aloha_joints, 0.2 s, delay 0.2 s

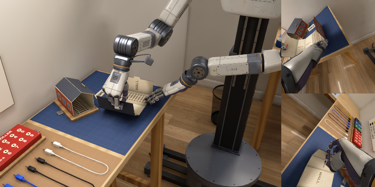R joints 25 23 -7 81 22 -77 6, 605 -333 925, -17 1 -99, 98 -4 -17, 0, tips 19 40 105, 22 52 107, 6 45 63, -10 43 56, -22 42 51. L joints 48 -3 -91 70 51 -43 -3, 404 -207 839, 0 4 -100, -17 98 4, 32, tips 56 -104 74, 27 -144 96, 4 -157 97, -18 -146 97, -40 -123 85. Torso joints 849. Base. Camera 1329 124 1533, -74 -39 -55, -46 89 -1
[0.830, -0.049, -1.591, 1.215, 0.883, -0.750, -0.057, 0.33, 0.056, -0.104, 0.074, 0.027, -0.144, 0.096, 0.004, -0.157, 0.097, -0.018, -0.146, 0.097, -0.040, -0.123, 0.085, 0.438, 0.403, -0.129, 1.419, 0.387, -1.348, 0.105, 0.00, 0.019, 0.040, 0.105, 0.022, 0.052, 0.107, 0.006, 0.045, 0.063, -0.010, 0.043, 0.056, -0.022, 0.042, 0.051, 0.849, 0.000, 0.000, 0.000]

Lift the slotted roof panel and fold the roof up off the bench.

[0.836, -0.070, -1.599, 1.180, 0.905, -0.781, -0.068, 0.17, 0.056, -0.103, 0.075, 0.026, -0.139, 0.101, 0.005, -0.146, 0.111, -0.018, -0.144, 0.099, -0.040, -0.123, 0.086, 0.437, 0.404, -0.128, 1.425, 0.388, -1.354, 0.106, 0.00, 0.021, 0.048, 0.101, 0.021, 0.044, 0.101, 0.006, 0.044, 0.063, -0.010, 0.042, 0.056, -0.021, 0.041, 0.051, 0.848, 0.000, 0.000, 0.000]
